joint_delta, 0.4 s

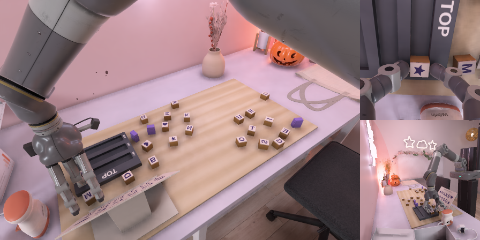R joints -9 62 24 71 -42 63 -154, 677 268 51, -3 1 -100, -99 11 3, 28, tips 0 -27 176, 30 108 169, 0 24 179, -30 107 170. Torso joints 764. Base. Camera 244 214 510, 61 -44 -66, -62 -78 -5

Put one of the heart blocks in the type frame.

R501499500501501500502505t500498500i500512492m500503500r500512491 B500500500
